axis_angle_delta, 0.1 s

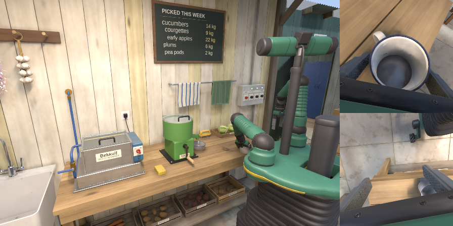R 284 -436 1150, 0 0 -100, 0 100 0, 110. L 490 -321 891, 14 -63 -77, -98 -22 0, 110. Base. Camera -398 1088 1643, 82 -52 -25, -54 -84 -2

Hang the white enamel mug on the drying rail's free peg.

right position: 0.0 0.0 0.0
left position: -0.1 -0.1 -0.3; rotation: -0.58 -0.65 0.49 0.1
